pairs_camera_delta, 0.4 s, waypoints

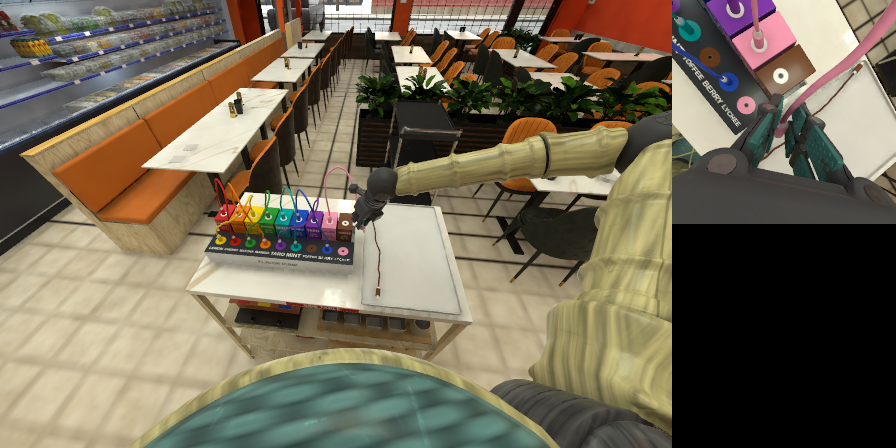R 84 -13 827, -17 40 90, 84 -41 34, 14. Base. Head -11 46. Camera 1687, 0 -70 -72

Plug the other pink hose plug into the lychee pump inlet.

position x=-28 y=+42 z=-7 rotation rx=+16.2 ry=+9.6 rz=+19.3 grip=-14 | base forward=+0 left=+0 turn_left=+0.0
